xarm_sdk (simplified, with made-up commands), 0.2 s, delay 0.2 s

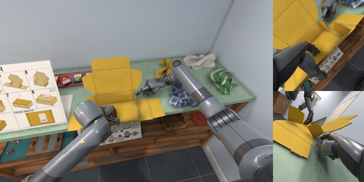R 616 -167 815, 3 46 -89, 7 88 46, 0, tips 35 77 94, 29 110 121, 6 41 65, -13 37 60. L 452 47 845, -12 -2 -99, -96 26 11, 77, tips 17 0 124, 28 -94 125, 6 -94 125, -17 -94 121. Base. Camera 126 -15 1395, 67 -13 -73, -19 -98 0
right.set_servo_cartesian([616.2, -166.8, 814.5, 152.4, -0.4, 175.6])
right.set_gripper_position(0)
right.move_thumb(35.2, 77.3, 94.5)
right.move_index(29.5, 109.6, 120.6)
right.move_middle(5.6, 40.7, 64.7)
right.move_ring(-13.0, 37.1, 59.8)
left.set_servo_cartesian([451.5, 46.8, 844.8, 173.9, -3.0, -104.7])
left.set_gripper_position(684)
left.move_thumb(16.9, 0.1, 123.9)
left.move_index(27.9, -93.7, 125.0)
left.move_middle(5.6, -93.7, 124.7)
left.move_ring(-16.8, -93.9, 121.1)
base.move(0.0, 0.0, 0.0)

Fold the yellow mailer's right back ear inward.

right.set_servo_cartesian([613.0, -137.4, 822.0, 149.9, -0.4, 175.7])
right.set_gripper_position(5)
right.move_thumb(35.2, 77.2, 94.4)
right.move_index(29.6, 109.5, 120.7)
right.move_middle(5.6, 40.7, 64.6)
right.move_ring(-12.8, 37.1, 60.5)
left.set_servo_cartesian([451.4, 47.2, 836.2, 172.1, -3.3, -104.5])
left.set_gripper_position(733)
left.move_thumb(17.0, 0.3, 123.9)
left.move_index(27.8, -93.0, 124.9)
left.move_middle(5.6, -104.7, 125.4)
left.move_ring(-17.2, -93.7, 121.1)
